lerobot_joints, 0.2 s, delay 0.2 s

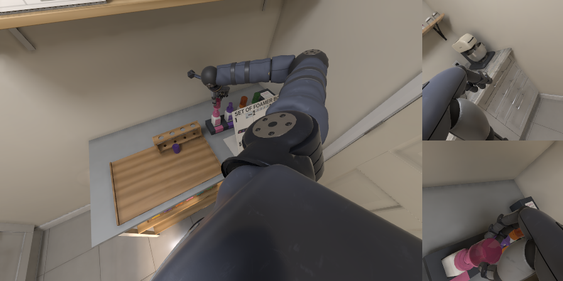R joints 55 87 -71 108 47 -86 109, 420 -564 214, 0 0 -100, 15 -99 0, 32, tips 14 22 124, 24 69 125, 6 69 125, -10 43 56, -22 42 51. L joints 47 110 -46 141 44 -56 78, 429 419 391, 32 11 -94, -88 -32 -34, 96, tips 15 12 123, 21 -106 124, 4 -106 125, -13 -107 122, -28 -104 102. Torso joints 855. Base. Head -54 55. Camera 93 -58 706, 34 -46 -82, -81 -59 0
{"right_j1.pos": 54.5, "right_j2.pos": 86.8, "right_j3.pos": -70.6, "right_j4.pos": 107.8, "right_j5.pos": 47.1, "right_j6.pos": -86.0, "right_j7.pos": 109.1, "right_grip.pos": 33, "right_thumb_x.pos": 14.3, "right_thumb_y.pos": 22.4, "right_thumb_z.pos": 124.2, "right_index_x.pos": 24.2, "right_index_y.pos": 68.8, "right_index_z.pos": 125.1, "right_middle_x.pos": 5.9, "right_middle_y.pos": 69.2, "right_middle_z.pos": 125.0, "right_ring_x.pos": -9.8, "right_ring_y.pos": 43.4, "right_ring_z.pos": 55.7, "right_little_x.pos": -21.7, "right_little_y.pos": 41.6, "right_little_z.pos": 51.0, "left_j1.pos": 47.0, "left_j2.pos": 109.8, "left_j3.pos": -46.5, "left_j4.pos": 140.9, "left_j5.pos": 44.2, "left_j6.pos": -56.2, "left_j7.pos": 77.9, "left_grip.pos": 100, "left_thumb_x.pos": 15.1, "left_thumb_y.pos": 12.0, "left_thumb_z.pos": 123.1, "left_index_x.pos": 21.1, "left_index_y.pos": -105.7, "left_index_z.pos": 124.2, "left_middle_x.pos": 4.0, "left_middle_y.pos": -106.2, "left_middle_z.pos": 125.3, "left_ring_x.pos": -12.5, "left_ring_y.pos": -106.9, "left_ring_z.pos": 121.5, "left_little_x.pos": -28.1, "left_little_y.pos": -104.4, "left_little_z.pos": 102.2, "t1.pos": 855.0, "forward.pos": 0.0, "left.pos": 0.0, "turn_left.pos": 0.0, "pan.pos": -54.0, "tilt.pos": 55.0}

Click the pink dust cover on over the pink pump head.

{"right_j1.pos": 53.5, "right_j2.pos": 87.1, "right_j3.pos": -71.2, "right_j4.pos": 108.5, "right_j5.pos": 46.1, "right_j6.pos": -84.7, "right_j7.pos": 111.0, "right_grip.pos": 17, "right_thumb_x.pos": 16.2, "right_thumb_y.pos": 40.8, "right_thumb_z.pos": 120.0, "right_index_x.pos": 22.9, "right_index_y.pos": 60.2, "right_index_z.pos": 122.9, "right_middle_x.pos": 5.8, "right_middle_y.pos": 59.5, "right_middle_z.pos": 121.8, "right_ring_x.pos": -10.0, "right_ring_y.pos": 43.0, "right_ring_z.pos": 55.7, "right_little_x.pos": -21.1, "right_little_y.pos": 40.8, "right_little_z.pos": 51.8, "left_j1.pos": 47.1, "left_j2.pos": 109.9, "left_j3.pos": -46.5, "left_j4.pos": 140.9, "left_j5.pos": 44.2, "left_j6.pos": -56.1, "left_j7.pos": 77.9, "left_grip.pos": 100, "left_thumb_x.pos": 15.1, "left_thumb_y.pos": 12.0, "left_thumb_z.pos": 123.1, "left_index_x.pos": 21.1, "left_index_y.pos": -105.6, "left_index_z.pos": 124.2, "left_middle_x.pos": 4.0, "left_middle_y.pos": -106.2, "left_middle_z.pos": 125.3, "left_ring_x.pos": -12.6, "left_ring_y.pos": -106.9, "left_ring_z.pos": 121.5, "left_little_x.pos": -28.2, "left_little_y.pos": -104.4, "left_little_z.pos": 102.2, "t1.pos": 855.0, "forward.pos": 0.0, "left.pos": -0.1, "turn_left.pos": 0.0, "pan.pos": -53.9, "tilt.pos": 55.0}
